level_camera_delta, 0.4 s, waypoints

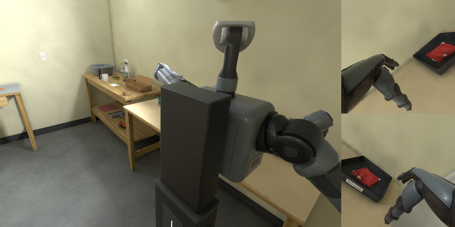R 685 444 739, 20 96 19, 72 -28 63, 96, tips 17 -13 122, 29 104 124, 6 107 125, -18 107 121. L 432 462 1097, 25 97 8, -83 25 -50, 96, tips 17 13 122, 29 -105 124, 6 -107 125, -18 -107 121. Base. Camera 1448, 1 40 92, 100 -2 0

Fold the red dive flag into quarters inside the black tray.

done
